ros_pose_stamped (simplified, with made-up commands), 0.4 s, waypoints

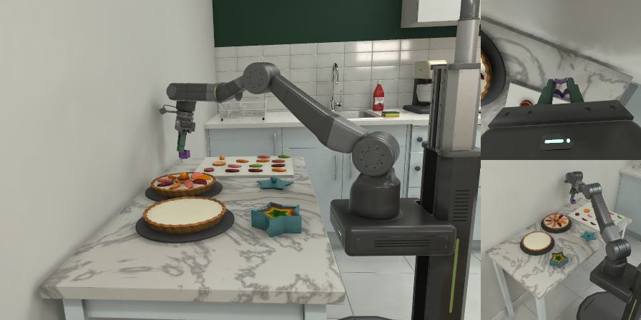R 723 -375 86, 18 7 -98, 38 -92 0, 28. Base. Camera 401 1104 381, 5 -97 -23, -100 -5 -4
pose: {position: {x: 0.7230, y: -0.3746, z: 0.0861}, orientation: {x: -0.977, y: -0.193, z: -0.094, w: 0.020}}
gripper: {position: 0.0277}
base: {forward: 0.0000, left: 0.0000, turn_left: 0.000}

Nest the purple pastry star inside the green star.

pose: {position: {x: 0.6825, y: -0.3048, z: 0.1269}, orientation: {x: -0.974, y: -0.205, z: -0.094, w: 0.021}}
gripper: {position: 0.0218}
base: {forward: 0.0000, left: -0.0001, turn_left: 0.000}
